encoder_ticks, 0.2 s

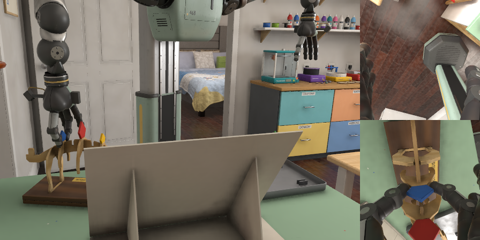R joints 61 108 -99 98 -55 7 -49, 195 -650 171, -5 5 -100, -62 78 7, 27, tips 0 -24 145, 23 78 145, 0 21 147, -23 80 145. L joints 133 64 -130 123 -80 14 -126, 424 349 371, 0 0 -100, 0 -100 0, 126, tips 0 76 145, 23 -74 147, 0 -74 147, -23 -74 147. Torso joints 841. Base. Camera 1003 -1040 439, -67 70 -25, 72 69 1
2737,3281,923,3159,1418,2124,1493,27,0,-24,145,23,78,145,0,21,147,-23,80,145,3558,2778,571,3452,1135,2210,616,126,0,76,145,23,-74,147,0,-74,147,-23,-74,147,841,0,0,2048

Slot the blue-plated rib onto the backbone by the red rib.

2737,3296,951,3170,1390,2129,1491,51,0,-37,145,23,92,137,0,34,147,-23,94,137,3559,2779,571,3452,1134,2210,616,126,0,76,145,23,-74,147,0,-74,147,-23,-74,147,841,0,0,2048
